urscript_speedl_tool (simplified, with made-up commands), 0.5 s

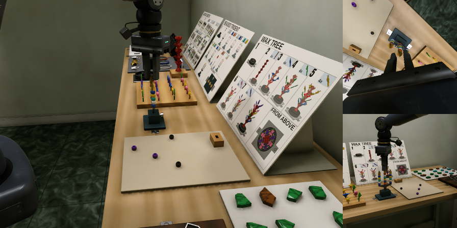R -63 252 817, 0 100 -1, -86 0 51, 21. Base. Camera 420, 0 43 90, 100 1 0

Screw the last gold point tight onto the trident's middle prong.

speedl(in_tool([0.000, 0.001, -0.110, 0.00, 0.00, 0.00]), a=5)
rq_move(206)
set_base([0.000, 0.000, 0.000])
